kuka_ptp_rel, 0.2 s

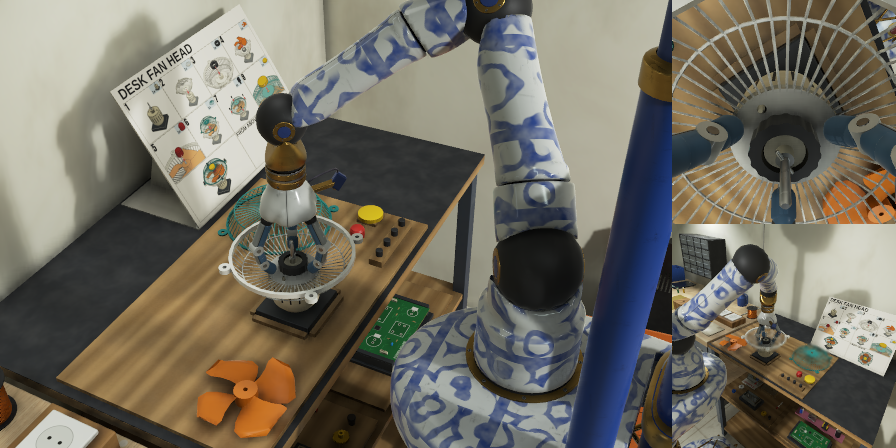R joints 62 43 72 117 -48 58 -84, 455 -40 117, 1 2 -100, -49 87 1, 59, tips 0 -38 146, 32 19 147, -32 18 146. Torso joints 557. Base. Camera -107 801 960, 39 -69 -61, -88 -47 -4

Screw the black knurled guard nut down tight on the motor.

PTP_REL {A1 1.36, A2 4.00, A3 3.70, A4 -0.02, A5 -3.93, A6 3.35, A7 -18.43}
GRIP(48.4)
SET_thumb({thumb_x 0.0, thumb_y 5.9, thumb_z 0.1})
SET_index({index_x -3.1, index_y -2.1, index_z 0.0})
SET_middle({middle_x 3.5, middle_y -2.2, middle_z 0.1})
